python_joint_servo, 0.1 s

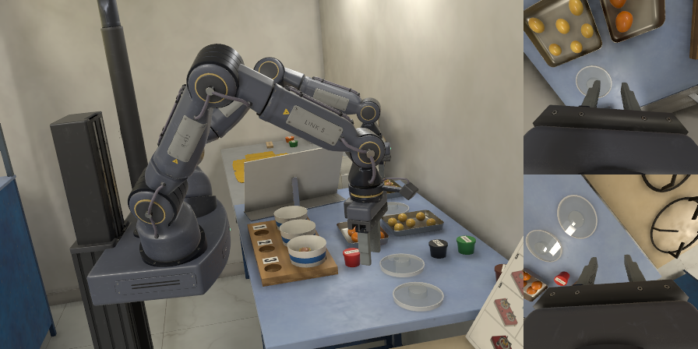R joints 12 32 2 90 -25 57 33, 502 -318 991, 1 1 -100, -50 -86 -1, 49. L joints 3 55 8 62 -29 66 -93, 618 205 959, 1 -1 -100, -95 31 -1, 38. Torso joints 577. Base. Camera 329 -1271 1472, -3 96 -29, 99 0 -11
right.servo_j([0.209, 0.560, 0.039, 1.563, -0.433, 0.992, 0.583])
right.gripper.move(0.049)
left.servo_j([0.045, 0.957, 0.141, 1.090, -0.504, 1.155, -1.626])
left.gripper.move(0.038)
torso.move(0.577)
base.move(0.000, 0.000, 0.000)

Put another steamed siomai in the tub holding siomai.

left.servo_j([0.139, 1.003, 0.159, 0.945, -0.513, 1.215, -1.831])
